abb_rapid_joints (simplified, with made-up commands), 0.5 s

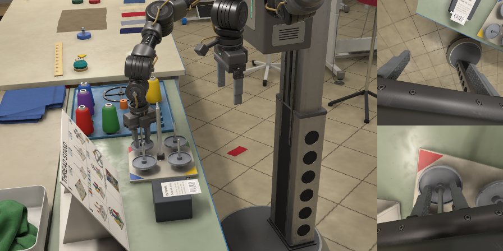R joints 75 -18 -120 43 -62 8 49, 535 50 59, 0 0 -100, -95 -30 0, 36. L joints -13 125 12 125 -66 24 138, 367 478 412, 0 0 -100, 0 -100 0, 110. Torso joints 892. Base. Camera 823 1667 984, -24 -85 -47, -96 29 -3
T_ROB_R: MoveAbsJ [74.6,-18.2,-120.4,42.9,-61.8,7.6,49.2], v10, fine, tool0;
T_ROB_R: g_MoveTo 35.5;
T_ROB_L: MoveAbsJ [-13.5,124.5,11.7,124.9,-66.0,24.5,137.9], v10, fine, tool0;
T_ROB_L: g_MoveTo 110.0;
Set_torso [892.0];
Set_base [0.0,0.0,0.0];

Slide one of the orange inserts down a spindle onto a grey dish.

T_ROB_R: MoveAbsJ [83.5,-13.9,-115.0,57.2,-66.7,7.1,56.2], v150, fine, tool0;
